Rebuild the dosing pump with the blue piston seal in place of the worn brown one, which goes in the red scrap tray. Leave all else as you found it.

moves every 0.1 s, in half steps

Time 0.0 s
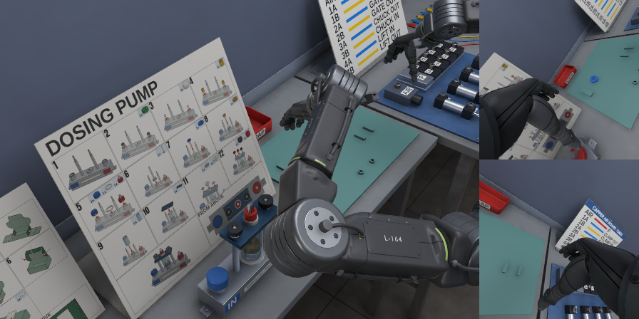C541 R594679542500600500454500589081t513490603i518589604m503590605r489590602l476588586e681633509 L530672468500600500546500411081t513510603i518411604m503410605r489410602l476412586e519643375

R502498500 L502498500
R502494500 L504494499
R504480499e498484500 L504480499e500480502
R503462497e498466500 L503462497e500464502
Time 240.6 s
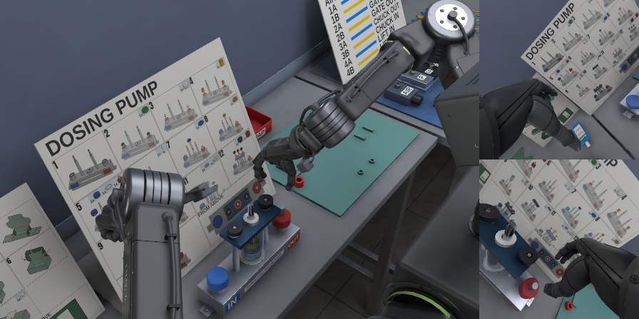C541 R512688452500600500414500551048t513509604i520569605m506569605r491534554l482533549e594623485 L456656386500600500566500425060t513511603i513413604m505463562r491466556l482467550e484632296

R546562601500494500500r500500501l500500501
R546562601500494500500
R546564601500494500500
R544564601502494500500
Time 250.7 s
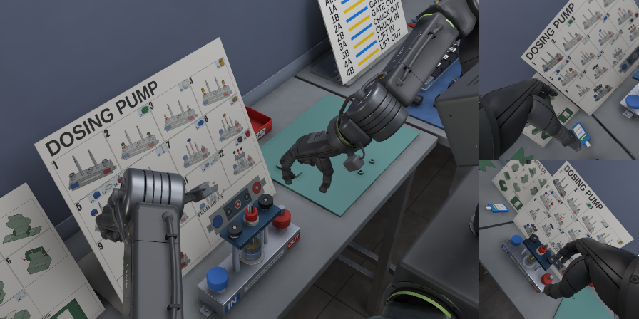C541 R526665427499600500410499544049t512508604i520570605m505571605r492535553l482533549e597603471 L456656386500600500566500425060t513511603i513413604m505463562r491466556l482467550e484632296

R520494498
hold
Rr500499501
hold
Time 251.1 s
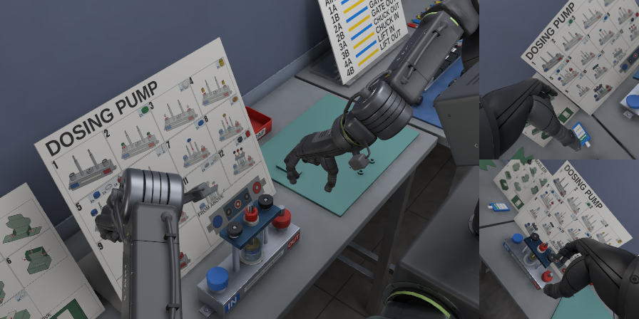C541 R527664427500600500410500544049t512508604i520570605m505571605r492534555l482533550e599602471 L456656386500600500566500425060t513511603i513413604m505463562r491466556l482467550e484632296

hold
hold
hold
hold
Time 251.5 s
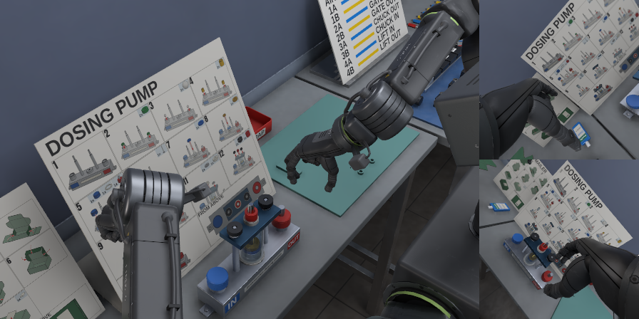C541 R527664427500600500410500544049t512508604i520570605m505571605r492534555l482533550e599602471 L456656386500600500566500425060t513511603i513413604m505463562r491466556l482467550e484632296

hold
hold
hold
hold
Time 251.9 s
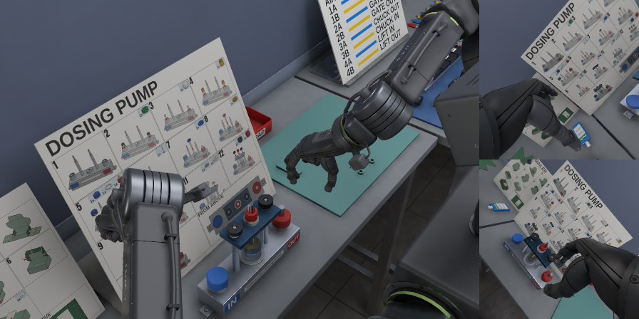C541 R527664427500600500410500544049t512508604i520570605m505571605r492534555l482533550e599602471 L456656386500600500566500425060t513511603i513413604m505463562r491466556l482467550e484632296

done
